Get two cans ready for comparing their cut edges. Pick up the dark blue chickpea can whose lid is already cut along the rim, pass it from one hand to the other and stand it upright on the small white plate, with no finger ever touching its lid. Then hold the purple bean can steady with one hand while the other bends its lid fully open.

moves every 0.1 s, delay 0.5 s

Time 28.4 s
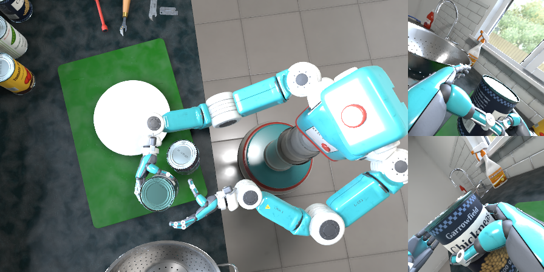C580 R469718257558499419419505442064t509485578i513575579m502572581r491571580l482571566e513734310 L483711250409499542542500591064t510522573i513416573m502416574r492416571l480419557e572724235

R489501528497511501500t503517504i500489503m500496500 L516504505497506495500e508501493
R491502530498509501500t503519505i500489503m500495501 L516504505497505495500e509502493
R492502533499508500500t503520505i500488503r501495501 L515505505497505495500
R493503534500508500500t503521505i501488503m501494501r501494502 L515504505496505495500
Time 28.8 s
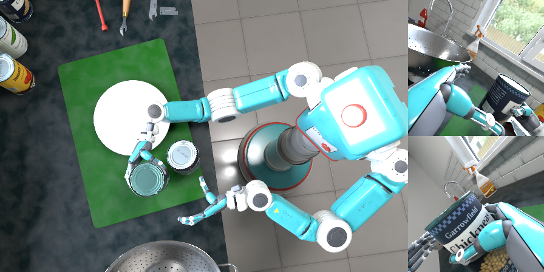C580 R463717265545493411411500455064t509486578i513575580m502572581r491571580l482569567e513738314 L489713252413507548548501588064t510522573i513416573m502416574r492416571l480419557e576724231

R493502534500508500500t503523505i501487503l500500501 L515504505496506495500
R493503534500508500500t503524505i500487503m501493501 L515504505497506495500
R493503533500508500500t503526505i500486503r501493501 L515504505497505495500
R493504532500507500500i500486503m500493501l500498502 L516505505497505495500
